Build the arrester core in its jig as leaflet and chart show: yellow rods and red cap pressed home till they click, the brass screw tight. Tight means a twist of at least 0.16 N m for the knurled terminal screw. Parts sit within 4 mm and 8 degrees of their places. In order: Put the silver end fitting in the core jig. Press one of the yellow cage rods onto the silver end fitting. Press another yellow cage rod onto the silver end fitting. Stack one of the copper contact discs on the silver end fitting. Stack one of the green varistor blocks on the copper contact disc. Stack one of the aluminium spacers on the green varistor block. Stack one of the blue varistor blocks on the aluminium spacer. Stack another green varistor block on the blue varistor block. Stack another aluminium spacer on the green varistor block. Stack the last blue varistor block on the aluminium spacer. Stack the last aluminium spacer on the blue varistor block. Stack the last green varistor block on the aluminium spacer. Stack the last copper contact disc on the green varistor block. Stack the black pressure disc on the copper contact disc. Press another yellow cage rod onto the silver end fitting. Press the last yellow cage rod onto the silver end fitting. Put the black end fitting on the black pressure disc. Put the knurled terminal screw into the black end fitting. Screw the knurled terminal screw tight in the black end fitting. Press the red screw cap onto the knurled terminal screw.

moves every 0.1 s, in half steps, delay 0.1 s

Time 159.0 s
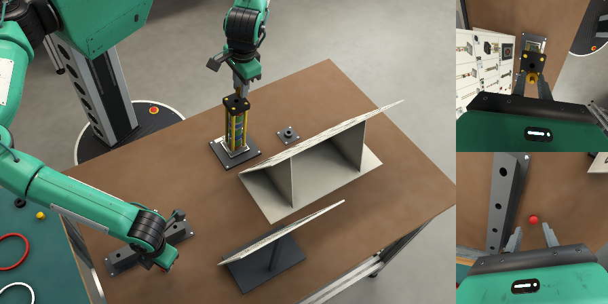C556 R457759339500600500586500449044e374675372 L509705440500600500450500587025e530640531

L490500495
L490500495
L494500497
L497502500
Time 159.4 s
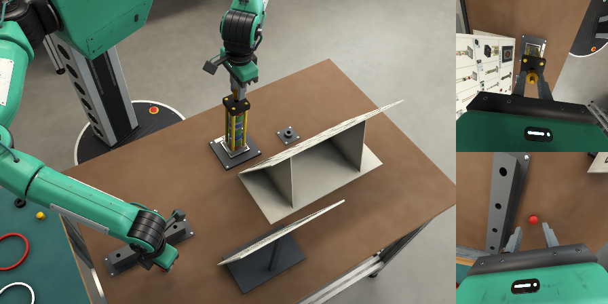C556 R457759339500600500586500449044e374675372 L507706438500600500450500587025e530640529

L499502501
L498504504
hold
L500502503
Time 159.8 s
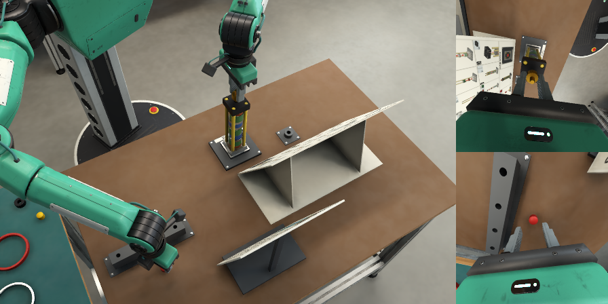C556 R457759339500600500586500449044e375675372 L507707438500600500450500587025e530641528

L500502503
L500504503
L500504503
L500504503
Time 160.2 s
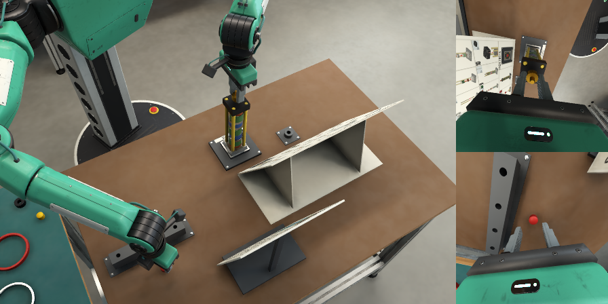C556 R457759339500600500586500449044e375675372 L507708438500600500450500587025e530641528

L500502503
L500504503
L500498503
hold
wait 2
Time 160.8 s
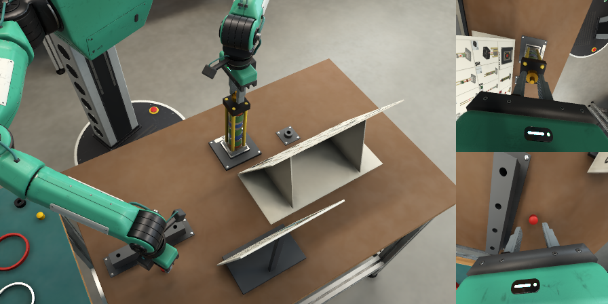C556 R457759339500600500586500449044e375675372 L507708438500600500450500587025e530642528

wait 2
L500500503499546499500
L500500503499590499500
L500500503500612500500e507526496
L500500503500612500500
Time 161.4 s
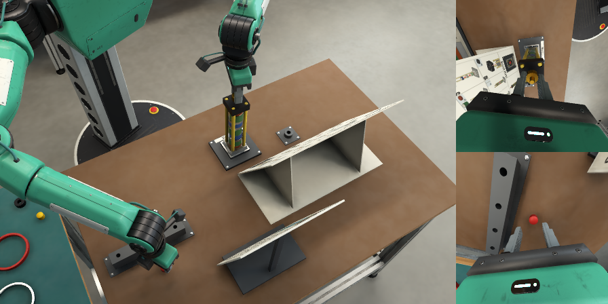C556 R457759339500600500586500449044e375675372 L507709438500600500489500599025e531644528

L500500503500614500500
L501500504500614500500e506522497
L501500504500614500500
L498500504500612500500
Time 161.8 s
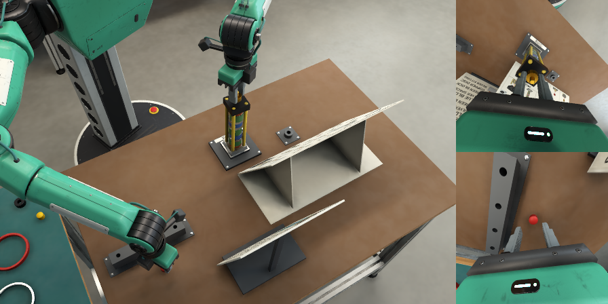C556 R457759339500600500586500449044e375675372 L507709438500600500565500576025e532648528

L498500504501612499500e503520494
L501500504501614499500
L501500504500614500500e502514496
L501500504500612500500
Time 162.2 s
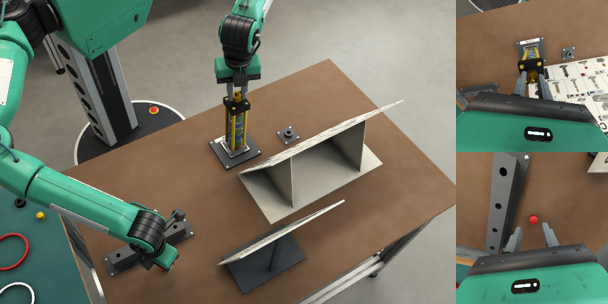C556 R457759339500600500586500449044e375675372 L507709438500600500600500505025e533652528

L501500504499614499500
L500500503501614499500e502520493
L501500504501614499500
L500500503500612500500e500514494
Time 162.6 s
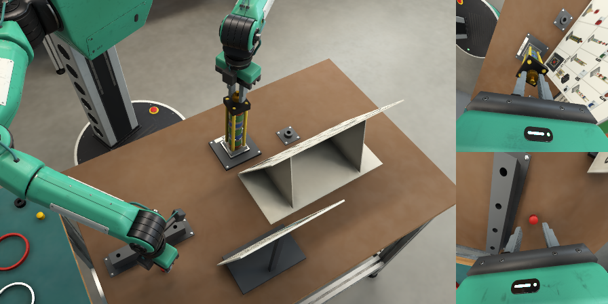C556 R457759339500600500586500449044e375675372 L507709438500600500572500431024e534655528

L501500504500612500500
L501500504499614499500
L501500504499612499500e500510494
L500500503501612499500
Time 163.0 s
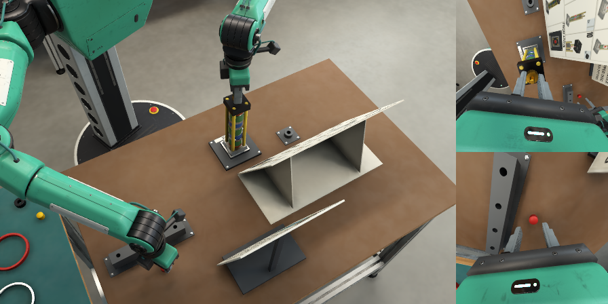C556 R457759339500600500586500449044e375675372 L507709438500600500499500400024e534658528

L500500503501614499500
L500500503500614500500e500514494
L501500504500614500500
L501500504499614499500
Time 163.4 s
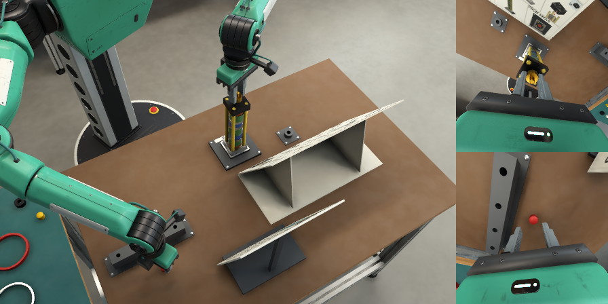C556 R457759339500600500586500449044e375675372 L507709438500600500427500432024e534660527

L501500504500612497500e500512497
L501500504501604499500
L501500504501568499500
hold
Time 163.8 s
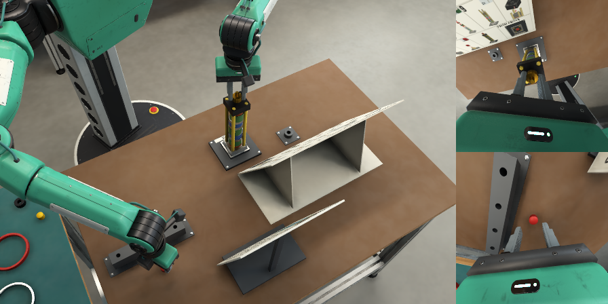C556 R457759339500600500586500449044e375675372 L507709438500600500400500502024e535663527

hold
hold
L500500503500500500515
L500500503500500500511
hold
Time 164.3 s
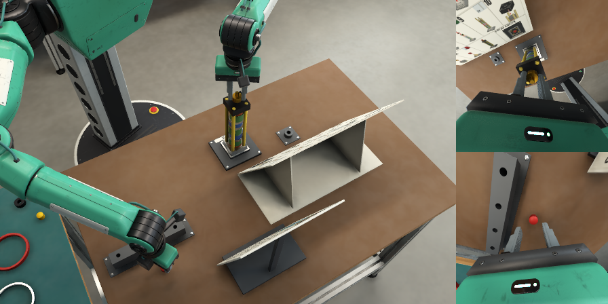C556 R457759339500600500586500449044e375675372 L507709438500600500400500507030e535663527

hold
L500498503500474497500e497490497
L500498503500428500500
L498496504500392500500
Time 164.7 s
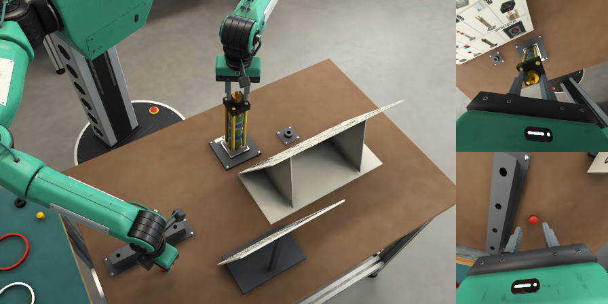C556 R457759339500600500586500449044e374675372 L507709438500600500400500500035e535662527

L498498504500380500500e499494499
L500498503500378500500
L500498503499378501500e497488497
L499498501499378501500
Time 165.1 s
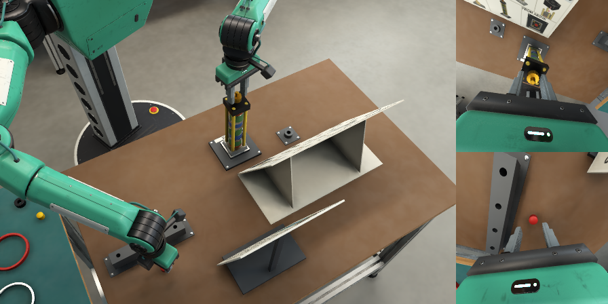C556 R457759339500600500586500449044e375675372 L507709438500600500431500427035e535661527

L500496503500378500500e497490497
L498498504500378500500
L500498503500378500500e496486496
L500500503500378500500
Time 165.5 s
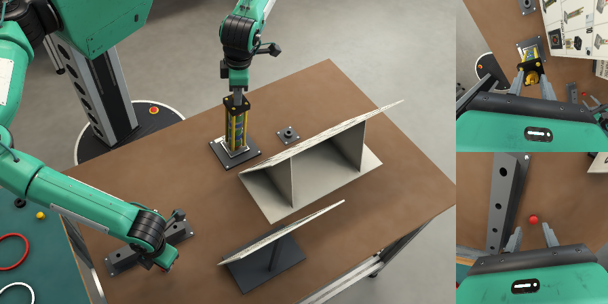C556 R457759339500600500586500449044e374675372 L507709438500600500512500401035e534658528

L500498503500378500500e496484498
L498498504499378501500
L500496503499378501500e497486500
L500498503500378500500
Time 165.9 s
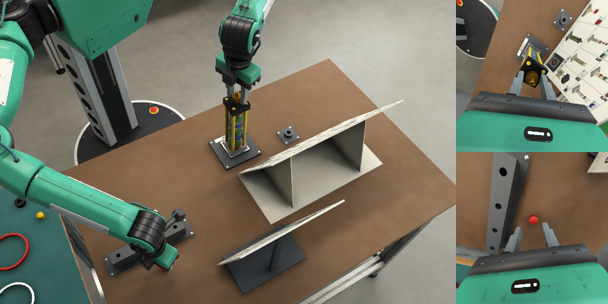C556 R457759339500600500586500449044e375675372 L507709438500600500584500446035e534655528

L500498503500378500500e495486494
L497500503500378500500
L498498504499378501500e494484497
L500496503499378501500
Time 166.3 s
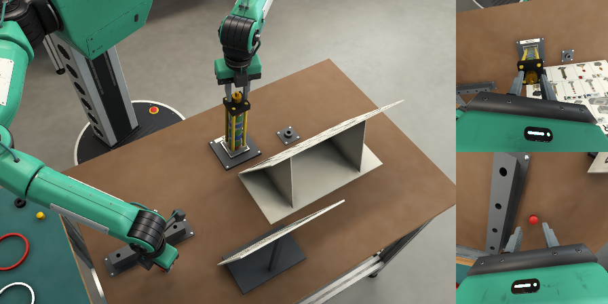C556 R457759339500600500586500449044e375675372 L507709438501600500595499531035e533652528

L500496503499378501500e493480496
L499498501499378501500
L500498503500378500500
L500498506500380500500e492480497
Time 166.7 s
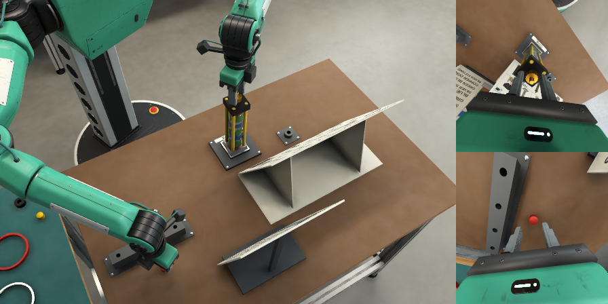C556 R457759339500600500586500449044e375675372 L507709438500600500536500593035e532647528

L500498503499380501500
L500496503499378501500e490474498
L500498503500376500500
L500498503500404500473
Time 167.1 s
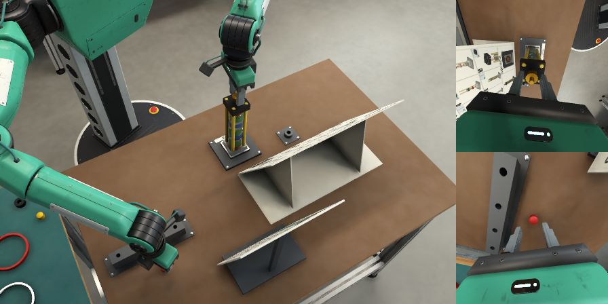C556 R457759339500600500586500449044e374675372 L507709438500600500452500588035e530642528

L498500504500450500500
L500498503
hold
hold
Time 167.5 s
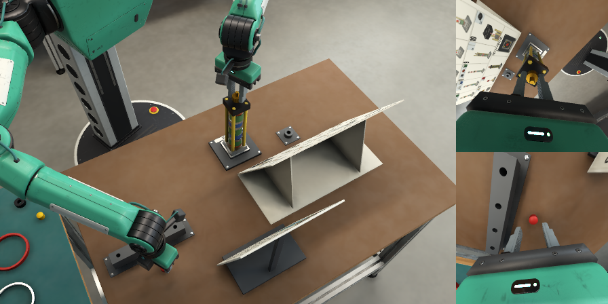C556 R457759339500600500586500449044e375675372 L507709438500600500419500558025e529640528

hold
L500498503500546500500
L500498503500590500500e507520499
L500498503500612500500
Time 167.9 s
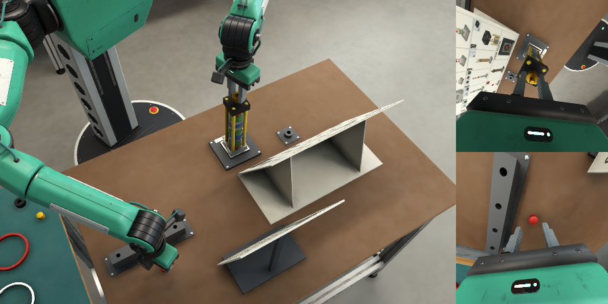C556 R457759339500600500586500449044e375675372 L507709438500600501433500574024e529641528

L498498504500614500500
L500498506500614500500e507524499
L501498504500614500500
L500498503500612500500
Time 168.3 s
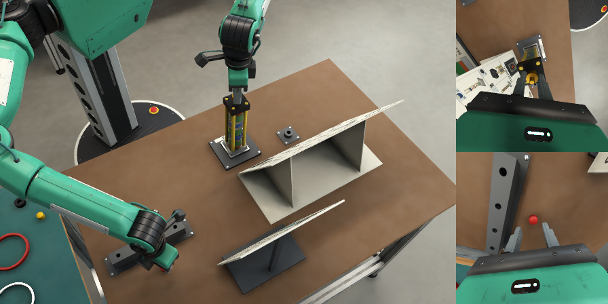C556 R457759339500600500586500449044e375675372 L507709438500600500509500600024e531645528

L500498503500612500500e504520496
L501498504500612500500
L501498504500612500500
L500498503499612499500e503518494
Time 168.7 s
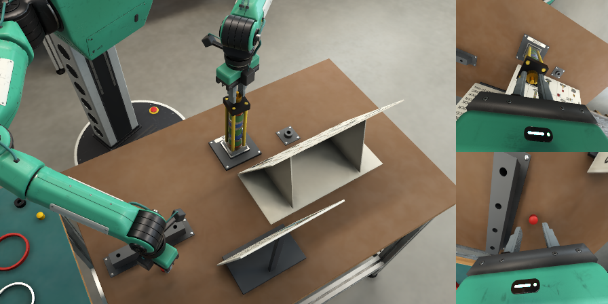C556 R457759339500600500586500449044e374675372 L507709438500600500578500562024e532650528

L500498503500614497500
L500498503500614497500
L501498504500612500500e502516496
L501498504500612500500
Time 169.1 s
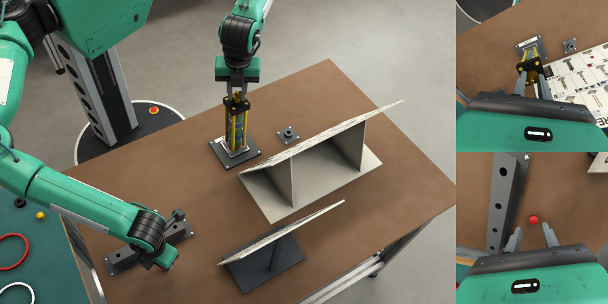C556 R457759339500600500586500449044e375675372 L507709438500600500599500485024e533653528

L501498504500612497500
L500498503500614497500e500512494
L500498503499614499500
L501498504499614499500
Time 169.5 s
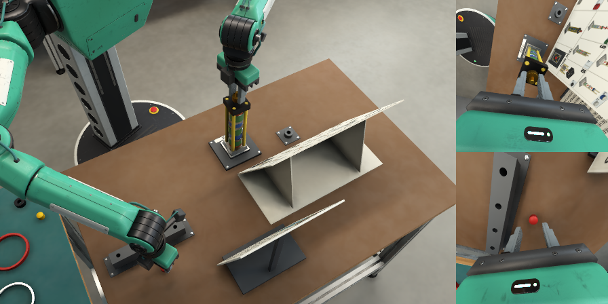C556 R457759339500600500586500449044e374675372 L507709438500600500557500418024e534656528

L501498504501614499500e500514494
L501498504501612499500
L500498503499614499500
L500498503499614499500e501514499
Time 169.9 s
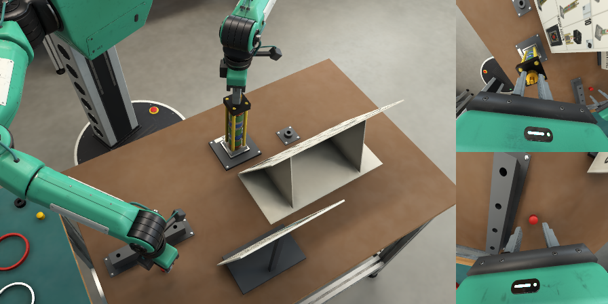C556 R457759339500600500586500449044e375675372 L507709438500600500479500402024e534659527

L501498504499612499500
L500498503500612500500e499506496
L500498503500614500500
L500498503500614497500
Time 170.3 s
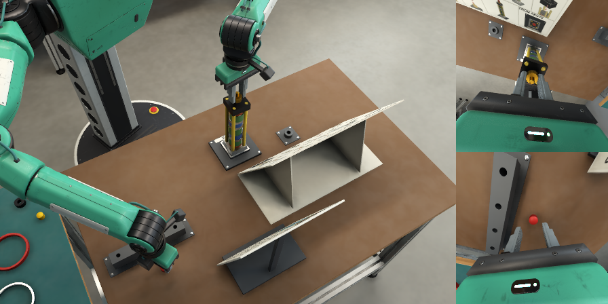C556 R457759339500600500586500449044e375675372 L507709438499600500415500448024e535661527

L501498504499606499500e500508497
L501498504500568500500
L501498504500526500500
hold
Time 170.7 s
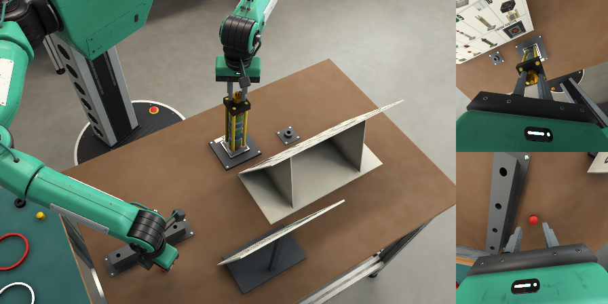C556 R457759339500600500586500449044e374675372 L507709438500600500400500506024e535662527

hold
L500498503499500499515
L500498503499500499511
hold
hold
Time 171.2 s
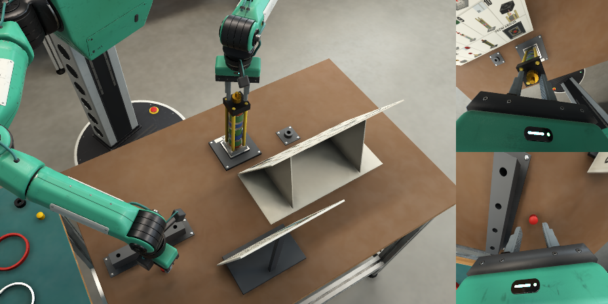C556 R457759339500600500586500449044e374675372 L507709438500600500400500506035e535662527

L498498504500474500500
L498498504500428500500
L500498503500392500500e499496499
L500498503500380500500
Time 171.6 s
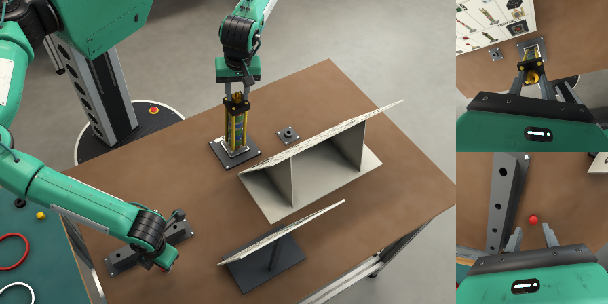C556 R457759339500600500586500449044e375675372 L507709438500600500401500484035e535662527

L500498503499378501500e497488497
L500498503499378501500
L500498503500376500500e497488497
L498498504500378500500
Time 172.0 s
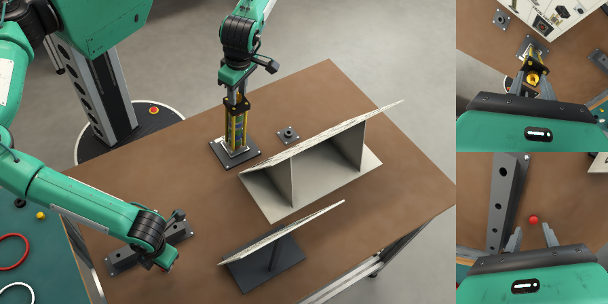C556 R457759339500600500586500449044e374675372 L507709438500600500449500414035e535660528

L497498503500378500500e496486496
L500500503499378501500
L500498503499378501500
L500498503499378501500e496488496
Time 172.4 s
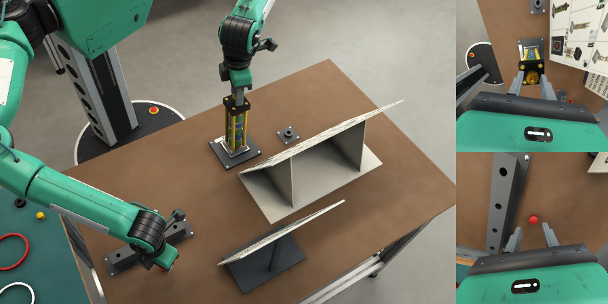C556 R457759339500600500586500449044e375675372 L507709438500600500534500406035e534657528

L500498503500378500500
L500496503500378500500e496484498
L498498504499378501500
L498498504499378501500e496484498
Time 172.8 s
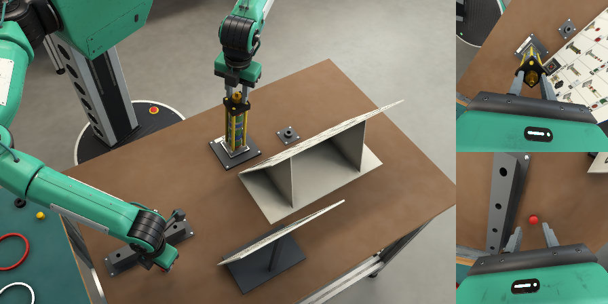C556 R457759339500600500586500449044e374675372 L507709438501600500594499467035e534654528

L500500503500378503500
L499498501500378500500
L499498501500378500500e494484497
L498498504500378500500
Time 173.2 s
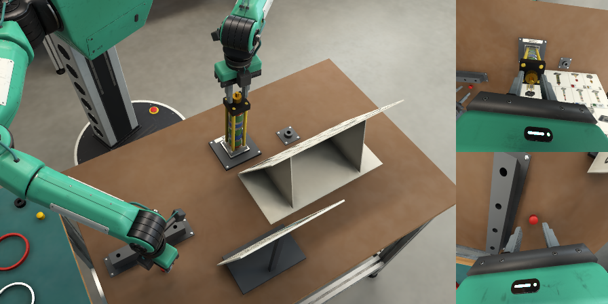C556 R457759339500600500586500449044e375675372 L507709438500600500586500551035e533651528

L501496504499378501500e493478498
L500498503499378501500
L500498503499378501500
L498498504500378500500e493484496
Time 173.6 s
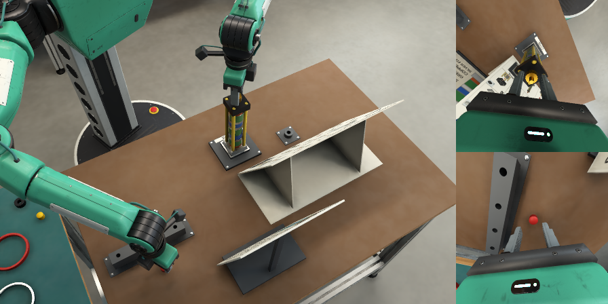C556 R457759339500600500586500449044e375675372 L507709438500600500515500599035e532646528

L500496503500378500500e489474494
L500498503500378500500
L500498503499404501473
L500498503499450501500
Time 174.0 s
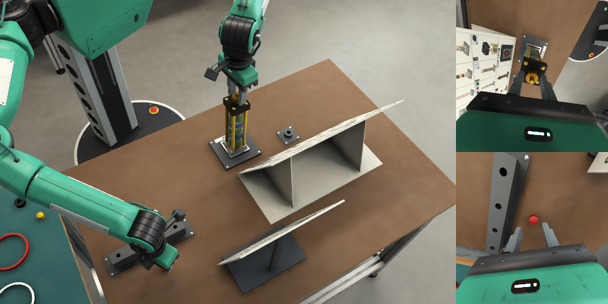C556 R457759339500600500586500449044e375675372 L507709438500600501433500575035e530642528

hold
hold
hold
hold
L498498504499546499500e502508496
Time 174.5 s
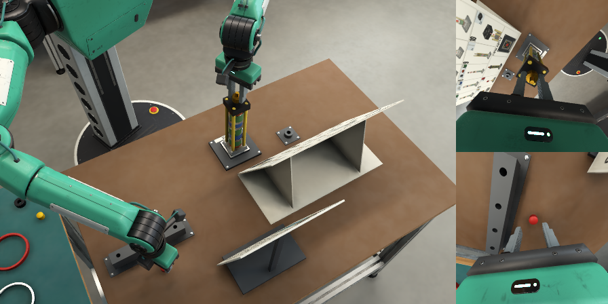C556 R457759339500600500586500449044e375675372 L507709438500600500419500558025e530641528

L498498504499592499500
L500498503500612500500e507524496
L501498504501612499500
L500498503501612499500
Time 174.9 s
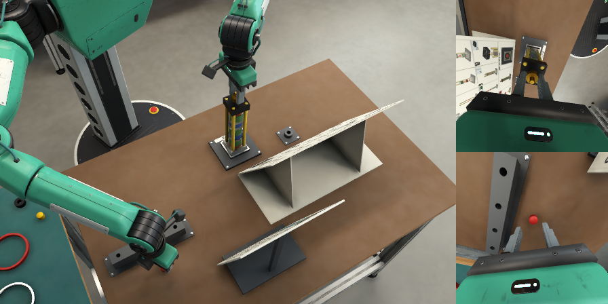C556 R457759339500600500586500449044e375675372 L507709438500600500458500591025e531644528

L500498503500612500500e506524497
L501498504500612500500
L501498504499614499500
L500498503499614499500e504520496
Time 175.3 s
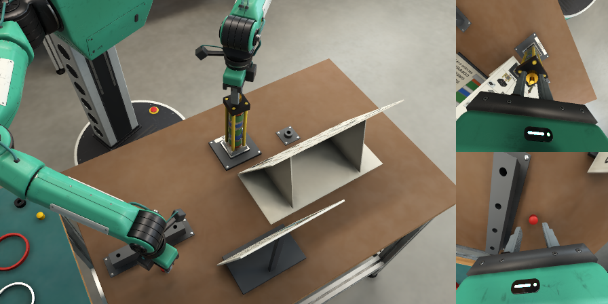C556 R457759339500600500586500449044e375675372 L507709438500600500538500593025e532648528

L500498503501614499500
L500498503501612499500
L501500504500612500500e502516496
L501498504500614500500
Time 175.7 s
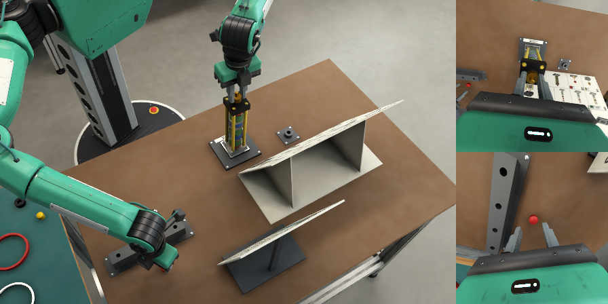C556 R457759339500600500586500449044e375675372 L507709438500600500593500536025e533652528

L501498504499614499500
L500498503499614499500e502516493
L501498504500612497500
L500498503500612497500
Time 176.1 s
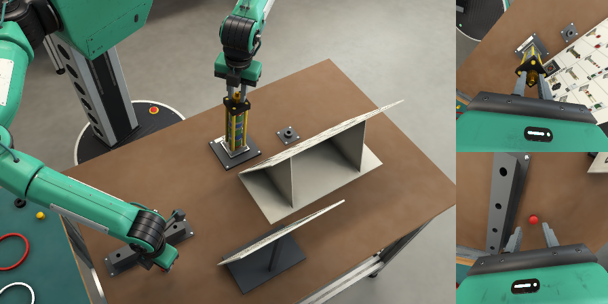C556 R457759339500600500586500449044e374675372 L507709438500600500590500456025e534655528

L500498503500614500500e500516494
L501498504500614500500
L501498504499614499500e501512499
L501498504499614499500
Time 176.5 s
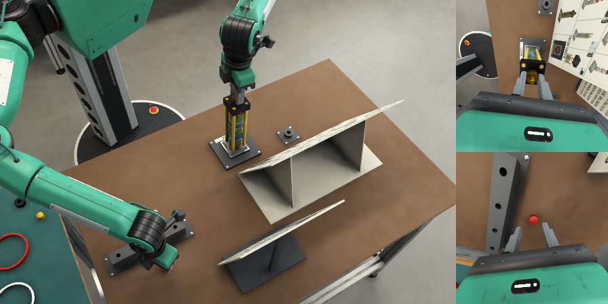C556 R457759339500600500586500449044e375675372 L507709438499600500530500405025e534658528

L500498503500612497500
L500498503500612497500e499510493
L500498503500614500500
L501498504500614500500e500508497
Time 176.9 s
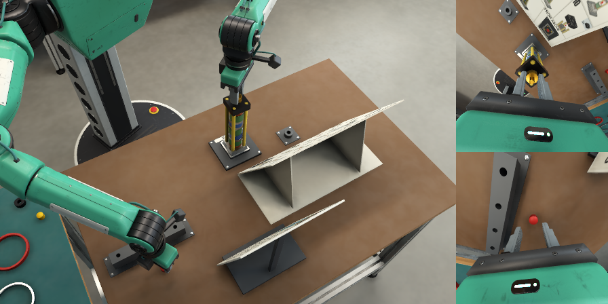C556 R457759339500600500586500449044e375675372 L507709438500600500451500413025e534661527

L501498504499614499500
L501498504499614499500
L500498503501606499500e499508496
L500498503501568499500
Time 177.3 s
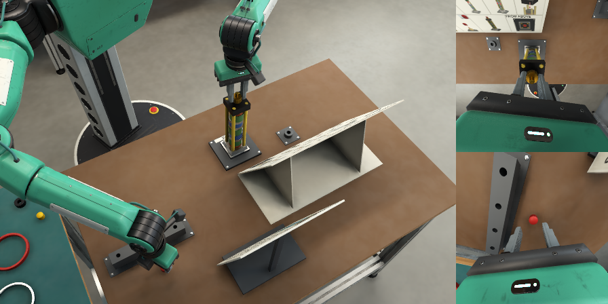C556 R457759339500600500586500449044e375675372 L507709438500600500403500477025e535663527

hold
hold
hold
hold
L501498504499500499514
